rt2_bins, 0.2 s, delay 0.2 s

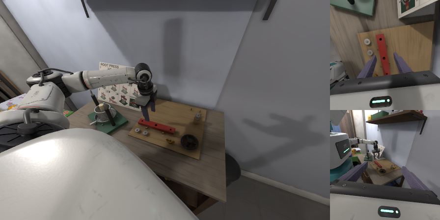R 376 -294 410, 22 96 -19, 97 -23 -6, 128. L 407 430 118, 10 8 -99, 93 35 12, 64. Base. Head 43 41. Camera 131 58 552, 55 51 -66, 68 -73 0

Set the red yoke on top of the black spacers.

0 128 128 128 128 128 128 0 130 123 121 126 130 128 127 128 128 128 128 128
